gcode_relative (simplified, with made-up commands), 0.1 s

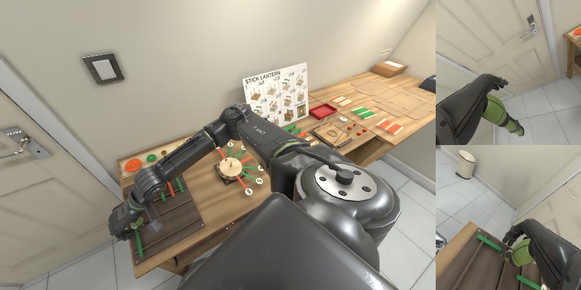R 361 60 41, 1 5 -100, 22 97 6, 14, tips 15 32 124, 24 61 125, 6 61 126, -10 40 67, -21 39 60. L 325 494 344, 0 0 -100, -100 0 0, 96, tips 15 12 123, 21 -106 124, 4 -106 125, -13 -107 122, -28 -104 102. Base. Head -41 48. Camera 81 -49 606, 50 -44 -74, -66 -75 0

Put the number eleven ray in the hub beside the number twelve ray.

T1 G91 G1 X0.0 Y0.1 Z-1.5 A0.0 B0.0 C0.0 S14.5
